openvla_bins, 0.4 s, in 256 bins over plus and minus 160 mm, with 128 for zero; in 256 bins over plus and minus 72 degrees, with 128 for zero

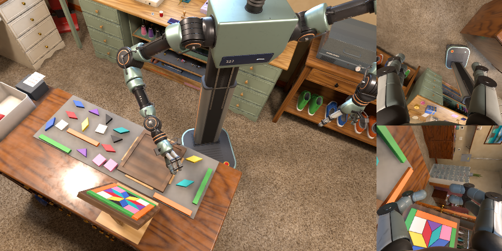R -48 199 1041, 46 87 -17, 29 -33 -90, 40, tips 0 -32 132, 12 25 130, -12 25 130. L 646 -15 1071, -6 54 84, -98 11 -14, 126, tips 0 75 145, 12 -74 147, -12 -74 147. Base. Camera 2084, 6 -54 -84

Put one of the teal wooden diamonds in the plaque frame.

120 137 136 130 140 146 70 128 127 128 128 128 128 128 128 128 128 128 128 128 128 128 255 128 128 128 128 128 128 128 128 128 128 128 128
